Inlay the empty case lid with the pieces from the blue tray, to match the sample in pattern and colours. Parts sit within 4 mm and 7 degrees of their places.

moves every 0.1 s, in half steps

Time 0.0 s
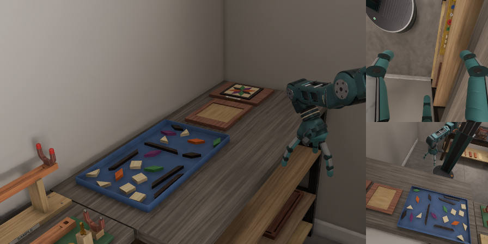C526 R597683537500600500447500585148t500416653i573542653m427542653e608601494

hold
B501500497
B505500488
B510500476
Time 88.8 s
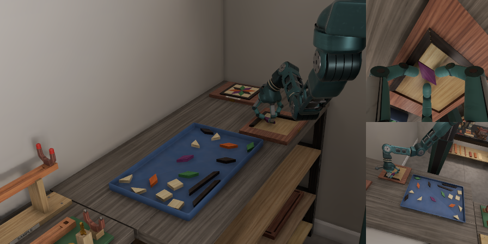C526 R584696646500600501589501454036t500473636i523513636m478513636e600650572

R500494500
R496488499500498500500m499501500
R489482497502496499500
R473478493504492501500
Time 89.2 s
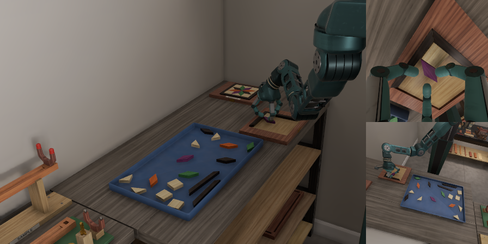C526 R583693646500600502590501456037t500473636i523513636m477513636e600649572

R456480485504486501500
R439482475504478501500i500500501
R425482463504474501500
R413484450504468501500
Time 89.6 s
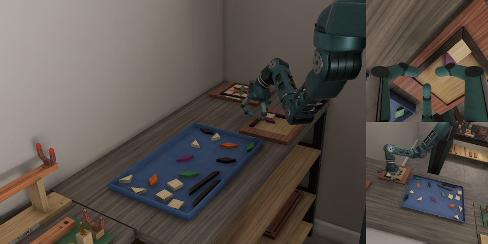C526 R571689641499600506595503469038t500473636i524514636m477513636e595652570

R407488437502464499500
R409494426500462500500
R412498417500462500500m499500501
R421504410498462501500
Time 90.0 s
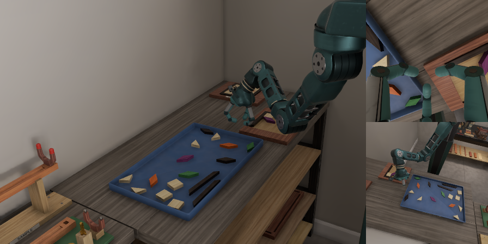C526 R552688626498600507600503496038t500473636i523514637m477513636e587656563

R430508405498462499500
R443512408495464497500
R455514413495468497500
R468514424493472498500
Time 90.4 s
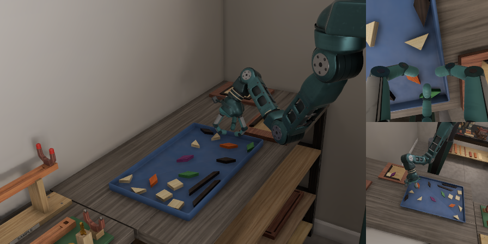C526 R538690604498600504597501524038t500473636i523514637m476514637e582661554

R478514438493478498500
R487512454495484497500
R493512469495490497500
R497506482
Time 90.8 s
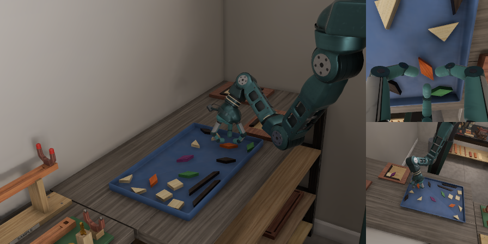C526 R536693595500600500594500535038t500473636i523514637m476514637e580663549

hold
hold
hold
hold
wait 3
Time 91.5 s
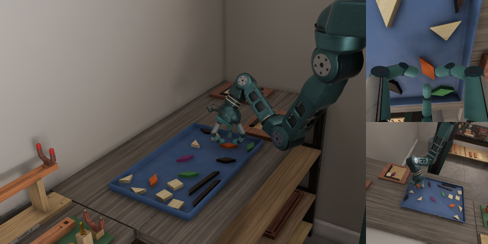C526 R536693595500600500594500534038t500473636i523514637m476514637e581664549

R500514500500498500500
R500526500
R500526500
R500518500
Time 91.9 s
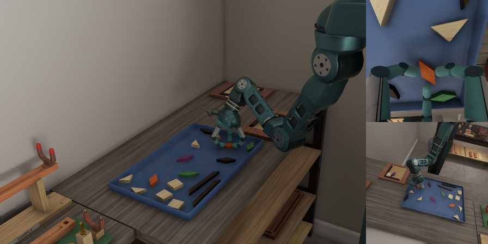C526 R536697595500600500594500535038t500473636i523514637m476514637e581664548

R498510501
hold
R500502500
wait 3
Rt500505501i495497500m505497500
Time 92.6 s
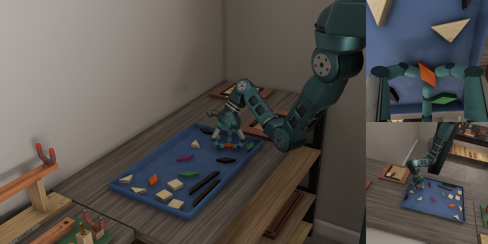C526 R536698595500600500594500535038t500473636i523514637m476514637e581665547

hold
Rt500505500
Rt500499499i499499499m501499499
Rt500500498i497498498m502499498
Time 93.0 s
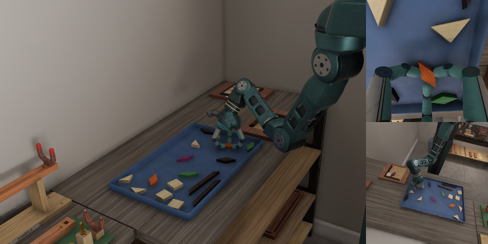C526 R536698595500600500594500535031t500476637i521512637m480512637e581665547

R500500500
Ri498499498
Ri498499499
R499496498
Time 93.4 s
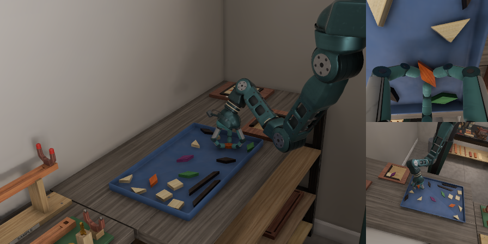C526 R536698595500600500594500535031t500475636i520512636m480512636e581665547

R500484500
R503472503
R509466518500512500500
R520466536499528498500
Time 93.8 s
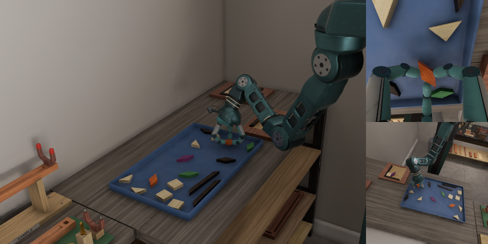C526 R536694595500600500594500535031t500475636i520512636m480511636e581664549

R538478562498548494500
R553490585498566494500
R569498597498578494500
R580498600499582496500i499498499
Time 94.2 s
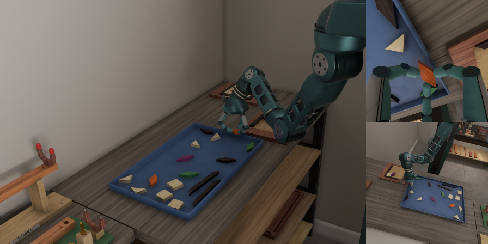C526 R545690610503600498600497496031t500475636i520512636m480511636e584660556

R590500597501582498500i499498499
R594500592501580498500i499498499
R599500587504576499500i499498499
R601502580504572501500i499498499
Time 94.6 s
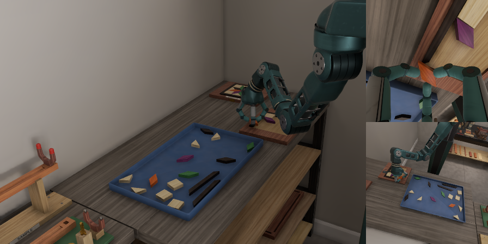C526 R567690632502600495576495435031t500475636i520512636m480511636e591657563

R598502568506566500500i499498499m501499500
R591502558506558500500i499498499
R575502545506546500500
R559504531504536499500
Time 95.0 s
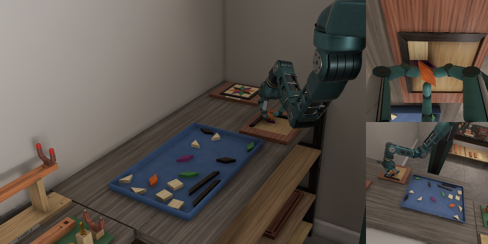C526 R586691645499600498542499409031t500475636i520512636m480511637e597654567

R539508520504522499500
R524512510504512499500
R509510504
hold
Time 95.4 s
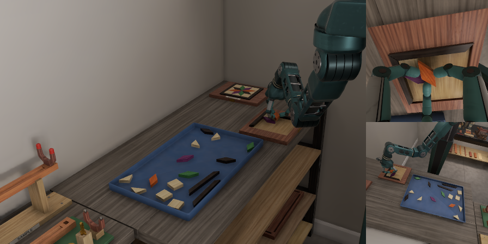C526 R592693648499600500531500405031t500475636i520512636m480511637e599654568

hold
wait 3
Ri499498499m500498499
hold
hold
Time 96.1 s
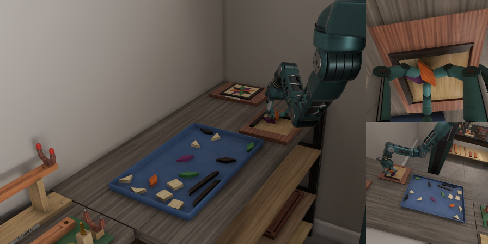C526 R592693648500600500532500405031t500475636i520512636m480511636e599654568

R502502499498502499500
R501504498495504495500
R499504498
R500506500
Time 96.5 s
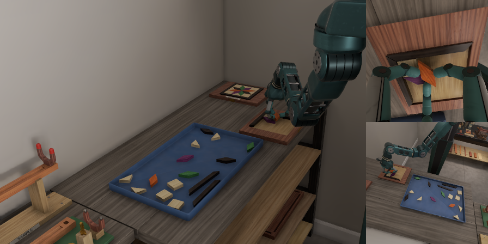C526 R592694647502600498530497405031t500475636i520512636m480511636e598653568

R502508499
R500508500
R497506503
R495504505
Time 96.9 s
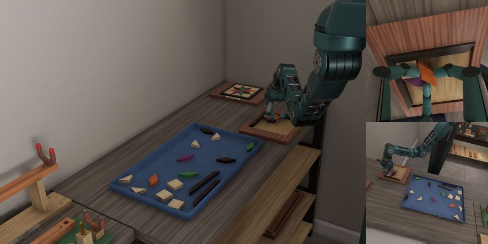C526 R592695648502600498530497405031t500475636i520512636m480511636e598653568

R495504505
R497502505
hold
hold
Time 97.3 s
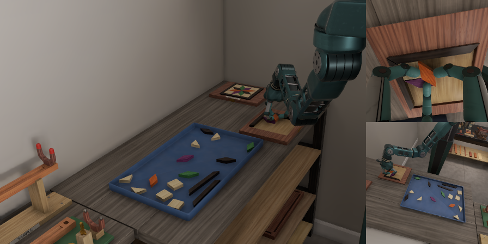C526 R591696649502600498530497405031t500476636i520512636m480511636e598653569

hold
Ri499499500m500499500
Rt500499500i499500500
Ri501501500m499501500
Rt500498500i502501500m498501500
